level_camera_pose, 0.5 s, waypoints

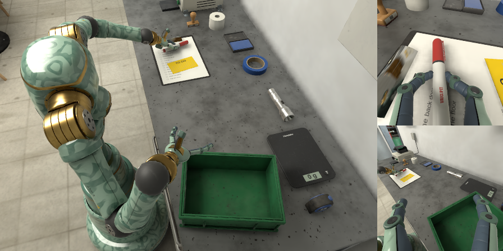R 9 563 375, 46 37 80, 87 0 -50, 83, tips 0 -50 96, 0 49 97. L -62 860 1107, 75 57 34, 42 0 -91, 11, tips 0 10 96, 0 -12 96. Camera 1762, 0 81 59, 100 0 0
R502641344546537580587500450083t500500500i500500500 L485715527575557534542500409011t500500500i500500500

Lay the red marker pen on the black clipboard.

Rt500501500i500500501 L485717526575557534542499409000t500496499i500507498
